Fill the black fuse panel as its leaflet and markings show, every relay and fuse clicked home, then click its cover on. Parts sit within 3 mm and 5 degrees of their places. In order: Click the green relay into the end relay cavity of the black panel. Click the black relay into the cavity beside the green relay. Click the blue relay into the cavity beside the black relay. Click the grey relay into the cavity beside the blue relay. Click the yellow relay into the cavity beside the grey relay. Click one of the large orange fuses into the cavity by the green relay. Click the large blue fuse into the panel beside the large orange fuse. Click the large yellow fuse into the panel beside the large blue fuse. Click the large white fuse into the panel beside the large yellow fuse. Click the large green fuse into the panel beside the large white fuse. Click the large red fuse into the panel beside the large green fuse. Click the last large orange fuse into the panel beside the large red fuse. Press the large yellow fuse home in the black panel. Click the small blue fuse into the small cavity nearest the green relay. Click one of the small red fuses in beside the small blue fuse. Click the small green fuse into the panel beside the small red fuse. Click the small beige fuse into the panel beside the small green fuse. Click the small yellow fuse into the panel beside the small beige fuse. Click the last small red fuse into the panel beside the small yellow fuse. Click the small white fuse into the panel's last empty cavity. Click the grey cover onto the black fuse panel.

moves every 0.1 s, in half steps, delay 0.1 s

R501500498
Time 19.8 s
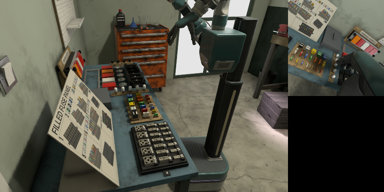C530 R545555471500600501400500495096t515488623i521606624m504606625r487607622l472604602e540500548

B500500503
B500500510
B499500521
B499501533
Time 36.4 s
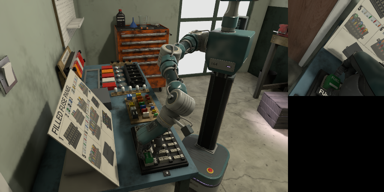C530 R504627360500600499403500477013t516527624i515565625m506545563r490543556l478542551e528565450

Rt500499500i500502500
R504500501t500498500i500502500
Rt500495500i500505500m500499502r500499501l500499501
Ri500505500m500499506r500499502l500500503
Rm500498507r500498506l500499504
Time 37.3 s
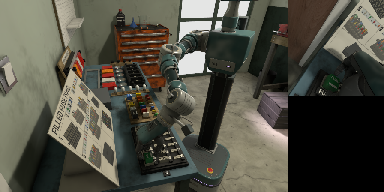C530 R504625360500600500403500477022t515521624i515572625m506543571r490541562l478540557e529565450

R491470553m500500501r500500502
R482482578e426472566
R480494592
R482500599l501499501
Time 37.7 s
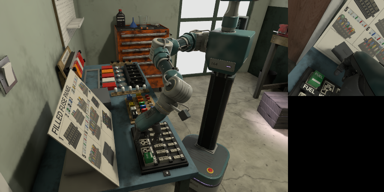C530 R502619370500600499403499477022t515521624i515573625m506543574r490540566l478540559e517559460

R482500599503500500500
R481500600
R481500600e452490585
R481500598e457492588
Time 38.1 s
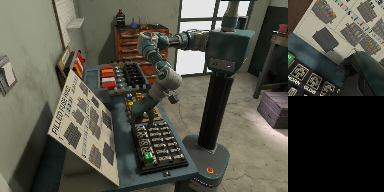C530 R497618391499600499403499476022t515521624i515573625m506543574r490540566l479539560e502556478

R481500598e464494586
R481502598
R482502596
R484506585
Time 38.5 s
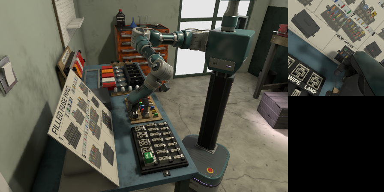C530 R492618412499600499403499476022t515521624i515573625m506543574r490540566l479539560e494555498

R487514569
R493524544503502500500
R497526521
R502518507
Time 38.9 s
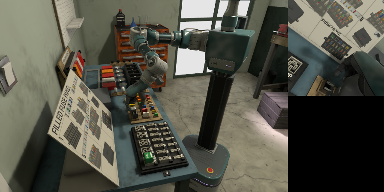C530 R489621427499600500403499477022t515521624i515573625m506543574r490540566l479539560e491557512

hold
hold
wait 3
R501498498
hold
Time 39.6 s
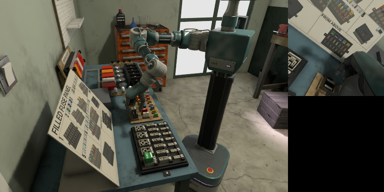C530 R489624428499600500403499477022t515521624i515573625m506543574r490540566l479539560e491558512

hold
R503498500
hold
R503500500
R503512500e500498500
R503522500499498502500
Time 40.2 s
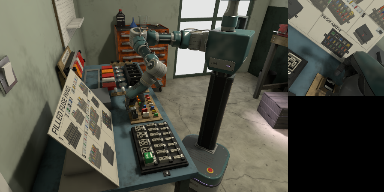C530 R489624428499600500403499477022t515521624i515573625m506543574r490540566l479539560e491558512

R503524500
R502520501
R502512501
hold
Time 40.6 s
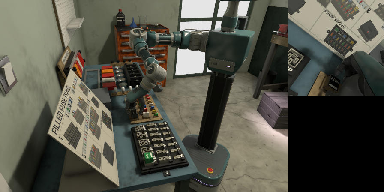C530 R488629428499600500403499476022t515521624i515573625m506543574r490540566l479539560e491559511

hold
Rt500502500i500497500
Rt500505500i500495500
hold
Rt500504500i500495500
Rt500504500i500495500
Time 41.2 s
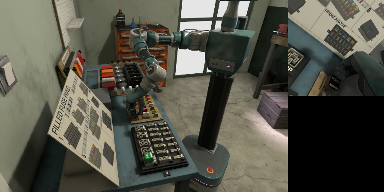C530 R488629428499600500403499476016t516525624i515569625m506543574r490540566l479539560e491559511

Ri500495500
Rt500501500i500499500
Rt500506499i501492498r500500499l500500499
Rt501515496i502484495m500500497r500500497l501500497
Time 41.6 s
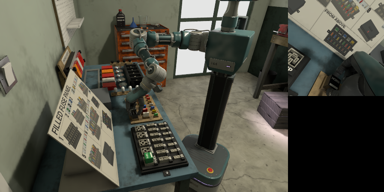C530 R488629428499600500403499476013t516526624i515566626m506543574r490540566l479539560e491559511

Rt501521493i503479492
R504496501m500500497r500500497l501501497
R504478501t502522493i504479493m500500497r500500497l501500497
R504460495m500500497
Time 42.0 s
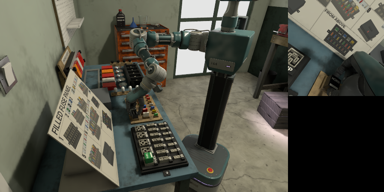C530 R489629428499600500403499477011t515528624i515564625m507543571r490540563l479539557e491559511

R507446483i503480493m500500497r500500497l500500498
R512446465m500500497r500500497l500500498
R518462434e512480438
R523486411m500500497r500501497l500501498e520488411
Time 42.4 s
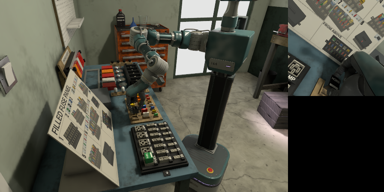C530 R490618422499600500403499476011t515528624i515564625m507543567r490540559l479539554e492556509

R525496399e526498403
R526500401500500500500e531508407
R525498402m500501498r500501499l500501499e538504408
R525498402
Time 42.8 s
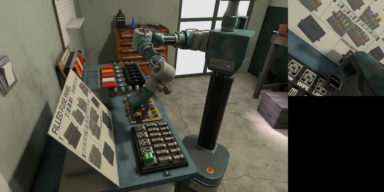C530 R495618401500600500403500476011t515528624i515564625m507543564r490541557l479540552e497555489

R526498401
R525500402m500501499r500501499l500501499
R523504414
R520508429
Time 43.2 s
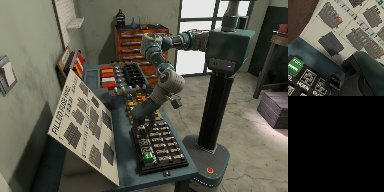C530 R500618379500600501403500477011t515528624i515564625m507545563r490542556l478541551e508557469

R513516452
R507520474
R504516490
hold
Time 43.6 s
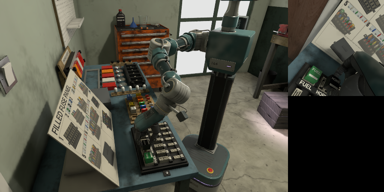C530 R502622370500600501403500477012t515528624i515564625m507545562r490542556l478542551e517561459

hold
hold
R502500501
R502504501498500499500
R502508501
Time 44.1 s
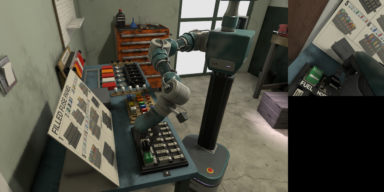C530 R502623370500600500403500476012t515528624i515564625m507545562r490542556l478542551e517561459

R502512501
R502514501
R503518503
R503528503e504510495
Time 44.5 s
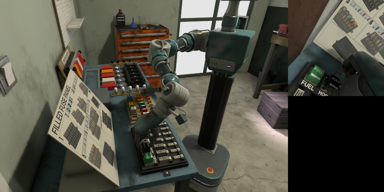C530 R501625370500600499403500476012t515528624i515564625m507545562r490542556l478542551e517563459

R502536504
R502534504
R502526504
R502508501
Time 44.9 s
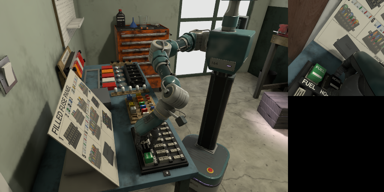C530 R502627370500600499403500476011t515528624i515563625m507545562r490542556l478542551e517563459

R503492500
R503490500
hold
hold
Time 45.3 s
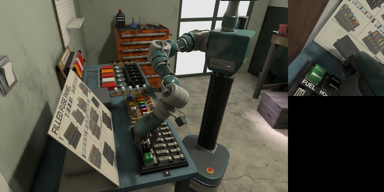C530 R501626370501600500403501477012t515527624i515563625m507545562r490542556l478542551e517563459

R502496501t501511497i502489497
R502498501t500499500i500499500
Ri500501500
Rt500499500i500502500
R504496501t500499500i500502500
R504492501t500498500i500503500
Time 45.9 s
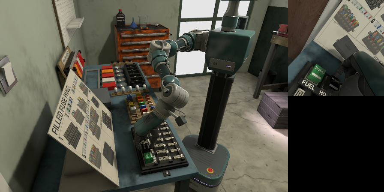C530 R501626370500600500403500477016t515525624i515566625m507545562r490542556l478542551e517563459

R502476504t500495500i500506500m500499504r500500503l500499503
R499462513t500496500m500498507r500499504
R495464539i500504500m500499508r500497505l501498506
R489476567m500499507r500499506l500499504e451474556
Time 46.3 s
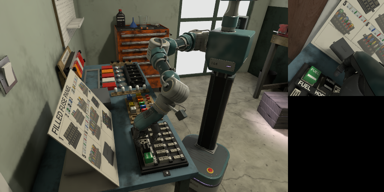C530 R501620372500600500403500476021t515521624i515571625m507543567r490541559l478541553e516560460

R482488590i500501500m499500505l500500503
R478496603r500501503l500500502
R479500609r500500502
R479500609m500500501
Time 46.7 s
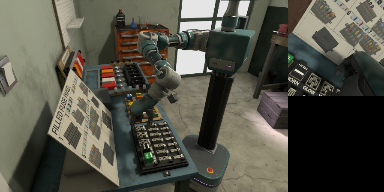C530 R496618392500600499403499476023t515520624i515573625m506543573r490541564l478540558e503556476

R480500608503500500500l501500501e461492593
R480500608e467492599
R480498608r500500501e473496601
R479500609l500499501e479500606
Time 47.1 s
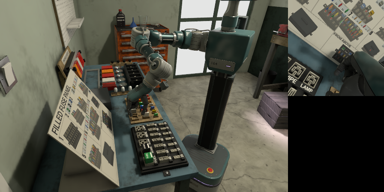C530 R491618415499600499403499476023t515520624i515573625m506543574r490540565l479540559e494554497

R479500609
R479500609
R477500608
R477500608502502501500
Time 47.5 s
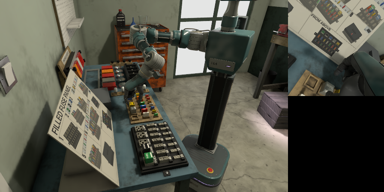C530 R486618438499600499403499476023t515520624i515573625m506543574r490540566l479539560e491555521

R479500609
R480502605
R482506593
R484514576
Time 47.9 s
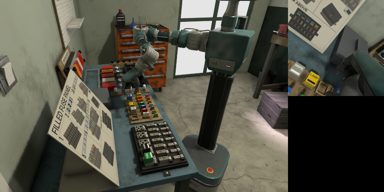C530 R481618461499600500403499477023t515520624i515573625m506543574r490540566l479539560e494560546

R490524550
R496528526
R501520508
hold
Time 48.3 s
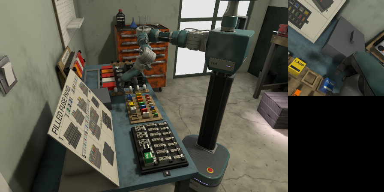C530 R479623470499600500403499477023t515520624i515573625m506543574r490540566l479539560e499563559

hold
hold
R504510501
R504524501
R504526501
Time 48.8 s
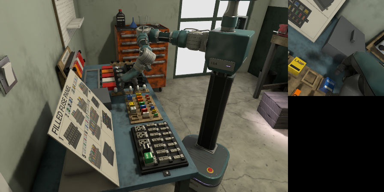C530 R479624470499600500403499477023t515520624i515573625m506543574r490540566l479539560e499563559

R503520500
R503512500
R503504500500498500500
hold
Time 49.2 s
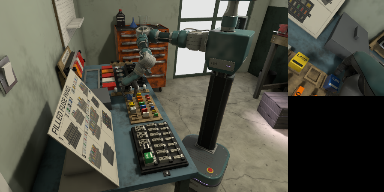C530 R479629470499600500403499477023t515520624i515573625m506543574r490540566l479539560e499564558

Rt500503500i500497500
Rt500505500i500495500
Rt500505500
Rt500504500i500495500
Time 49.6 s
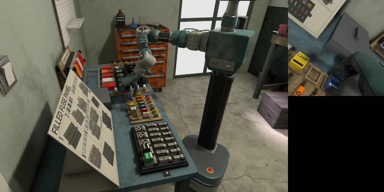C530 R479629470499600500403499476019t515523624i515571625m506543574r490540566l479539560e499564558

Rt500504500i500495500
Rt500504500i500495500
Rt500504500i500497500
Rt500507498i500493498m500501500r500500499
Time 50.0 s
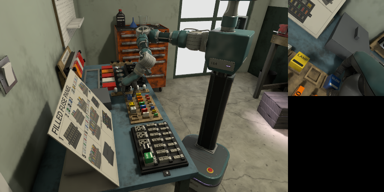C530 R479629470499600500403499476013t515527625i515566626m506543574r490540566l479539560e499564558

Rt501514496i502485495m500500497r500500497l501500498
Rt502521493i504479492
R503494500m500500497r500500497l501500497
R503478500t502521493i503479493m500500497r500500497l501500497
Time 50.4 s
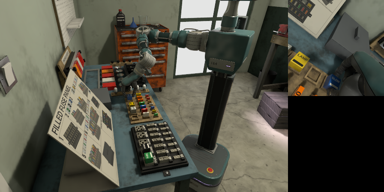C530 R479629470499600500403499476011t515528624i517564625m506543571r491540564l479539558e499564558

R504460498m500500497
R508448485i501480493m500500497r499500497l500500498
R510444464m500500497r499500497l500500498e487480467
R517462432e473472434
